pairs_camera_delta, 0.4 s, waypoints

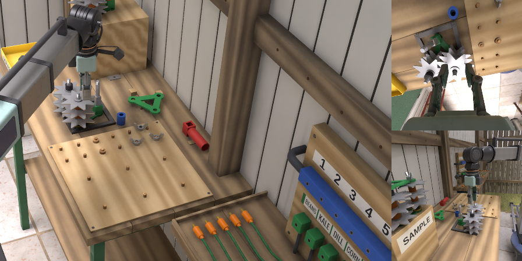R -313 -114 1850, -10 77 63, 24 63 -74, 36. Base. Camera 1184, 10 -78 -62

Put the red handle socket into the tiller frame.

position x=+115 y=+28 z=+12 rotation rx=-0.5 ry=+20.9 rz=+16.6 grip=+4 | base forward=+0 left=+0 turn_left=+0.0
